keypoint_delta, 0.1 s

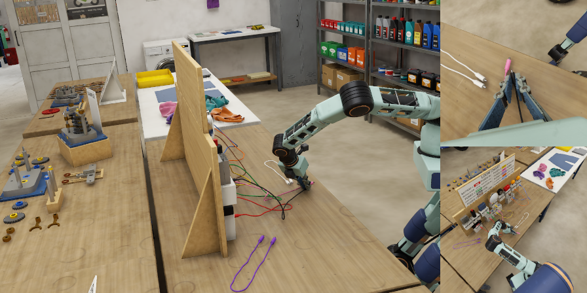R 268 832 1721, 35 82 45, 79 0 -62, 10. Base. Camera 855, -3 34 94, 100 10 0

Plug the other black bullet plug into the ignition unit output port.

R500495500508500494492500506 B500500500
